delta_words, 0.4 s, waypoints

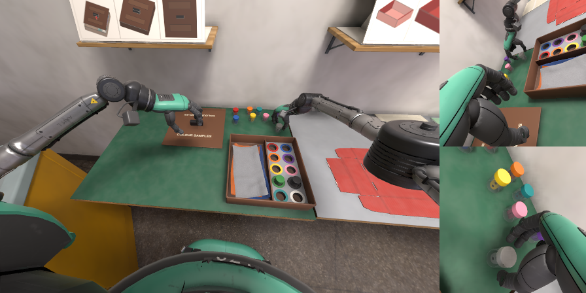R 297 515 550, 16 99 0, -42 6 91, 43, tips 15 18 124, 24 76 126, 6 76 125, -10 40 66, -21 39 60. L -103 334 353, 22 97 10, -88 24 -42, 50, tips 15 -14 124, 21 -79 126, 4 -79 125, -13 -79 122, -28 -82 109. Base. Head 8 46. Camera 561, -1 78 62, 100 1 0

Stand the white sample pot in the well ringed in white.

R right 0 close 9t500505500i500494500m500495500r500500500l500500500 L right 0 cw 1 open 1t500500500i500500500m500500500r500500500l500500500 B500501500 E500500
